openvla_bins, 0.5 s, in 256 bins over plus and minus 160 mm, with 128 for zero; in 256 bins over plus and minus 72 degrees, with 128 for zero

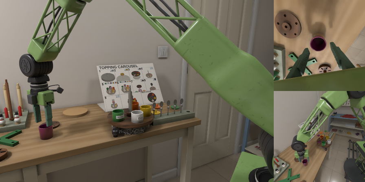R -390 133 767, 0 97 23, 86 12 -50, 66. Base. Camera 376, 0 -97 -23

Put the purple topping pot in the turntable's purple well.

129 148 138 127 128 127 162 128 128 128
